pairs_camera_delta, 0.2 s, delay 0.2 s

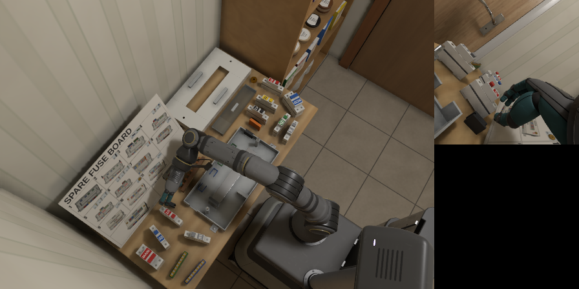R -160 175 1233, -35 65 67, -36 57 -74, 23, tips 12 22 104, 19 56 105, 5 58 105. Base. Camera 1290, 3 -37 -93

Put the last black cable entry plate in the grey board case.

position x=-1 y=+19 z=+49 rotation rx=+0.0 ry=+0.2 rz=+0.4 grip=-15 thumb thumb_x=+1 thumb_y=+8 thumb_z=-2 index index_x=+0 index_y=-4 index_z=-1 middle middle_x=+0 middle_y=-3 middle_z=-1 | base forward=+0 left=+0 turn_left=+0.0
